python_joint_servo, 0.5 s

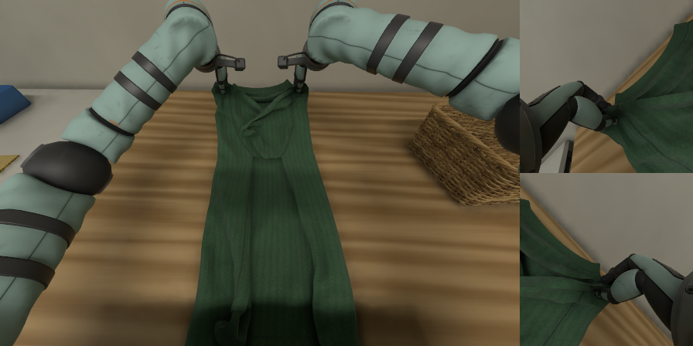R joints 119 48 -81 71 85 -74 78, 771 -109 129, 20 0 -98, 98 0 20, 2, tips 12 30 104, 18 43 106, 4 46 105. L joints 98 35 -36 71 65 -99 72, 767 101 128, 21 0 -98, -98 0 -21, 1, tips 13 -29 105, 18 -42 106, 4 -43 107. Torso joints 83. Base. Head 0 30. Camera 275 0 362, 62 0 -78, 0 -100 0
right.servo_j([2.077, 0.841, -1.406, 1.234, 1.477, -1.294, 1.366])
right.gripper.move(0.002)
right.move_thumb(0.012, 0.030, 0.104)
right.move_index(0.018, 0.043, 0.106)
right.move_middle(0.004, 0.046, 0.105)
left.servo_j([1.711, 0.611, -0.636, 1.241, 1.130, -1.733, 1.258])
left.gripper.move(0.001)
left.move_thumb(0.013, -0.029, 0.105)
left.move_index(0.018, -0.042, 0.106)
left.move_middle(0.004, -0.043, 0.107)
torso.move(0.083)
base.move(0.000, 0.000, 0.000)
head.move(-0.001, 0.523)

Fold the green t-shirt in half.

right.servo_j([2.073, 0.834, -1.405, 1.219, 1.476, -1.287, 1.355])
right.gripper.move(0.000)
right.move_thumb(0.017, 0.066, 0.084)
right.move_index(0.014, 0.017, 0.091)
right.move_middle(0.004, 0.034, 0.098)
left.servo_j([1.710, 0.610, -0.637, 1.238, 1.127, -1.728, 1.256])
left.gripper.move(0.000)
left.move_thumb(0.018, -0.065, 0.085)
left.move_index(0.014, -0.017, 0.091)
left.move_middle(0.004, -0.028, 0.098)
head.move(-0.001, 0.525)
